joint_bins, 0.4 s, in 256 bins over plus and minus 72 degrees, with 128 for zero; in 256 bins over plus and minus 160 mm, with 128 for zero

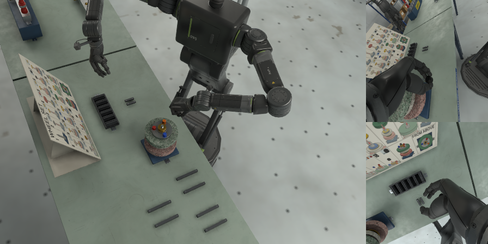R joints 115 76 -123 111 101 -71 123, 392 -317 1045, 8 76 -65, 0 -65 -76, 30, tips 15 24 125, 24 69 125, 6 70 125, -10 40 66, -21 39 59. L joints 90 47 -109 118 97 -38 -27, 340 72 979, 0 0 -100, 0 100 0, 15, tips 15 -31 125, 24 -61 126, 7 -62 125, -10 -43 56, -22 -42 51. Torso joints 392. Base. Camera 1213 455 2294, -53 -21 -82, -52 85 11

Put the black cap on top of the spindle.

127 128 128 128 128 129 128 80 128 128 128 128 128 128 128 128 128 128 128 128 128 128 128 136 124 140 113 148 112 117 1 128 127 127 128 128 128 128 128 128 128 128 128 128 128 128 131 128 128 128
